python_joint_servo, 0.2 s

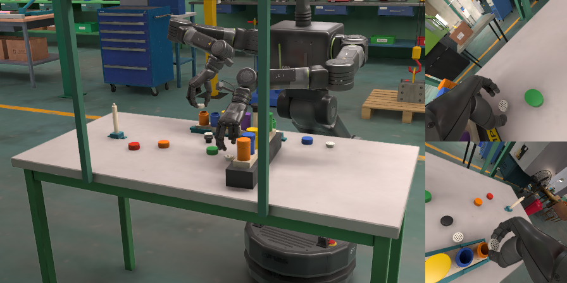R joints 116 54 -110 133 60 -93 112, 428 -236 110, 1 0 -100, 84 -54 1, 23, tips 15 27 124, 24 65 125, 6 65 125, -10 43 56, -22 41 51. L joints 91 16 -90 78 51 -72 70, 626 24 57, 0 0 -100, -100 -2 0, 52, tips 15 -13 125, 24 -80 126, 6 -80 126, -10 -41 66, -22 -40 59. Torso joints 221. Base. Camera 1934 921 632, -76 -56 -34, -58 81 -3
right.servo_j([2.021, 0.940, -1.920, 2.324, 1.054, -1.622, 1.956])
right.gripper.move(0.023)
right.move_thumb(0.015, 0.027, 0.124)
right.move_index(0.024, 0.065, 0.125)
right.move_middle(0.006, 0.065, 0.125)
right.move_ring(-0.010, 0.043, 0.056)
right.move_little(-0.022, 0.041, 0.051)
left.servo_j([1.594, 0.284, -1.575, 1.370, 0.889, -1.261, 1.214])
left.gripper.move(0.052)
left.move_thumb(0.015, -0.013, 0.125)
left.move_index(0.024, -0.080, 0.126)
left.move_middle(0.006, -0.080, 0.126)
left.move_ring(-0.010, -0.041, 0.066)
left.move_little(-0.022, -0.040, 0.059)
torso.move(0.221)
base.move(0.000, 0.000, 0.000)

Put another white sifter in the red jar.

right.servo_j([2.006, 0.905, -1.913, 2.325, 1.068, -1.634, 1.994])
right.gripper.move(0.008)
right.move_thumb(0.016, 0.046, 0.119)
right.move_index(0.022, 0.057, 0.122)
right.move_middle(0.006, 0.056, 0.122)
right.move_ring(-0.011, 0.043, 0.056)
right.move_little(-0.021, 0.041, 0.051)
left.servo_j([1.581, 0.287, -1.583, 1.347, 0.880, -1.244, 1.216])
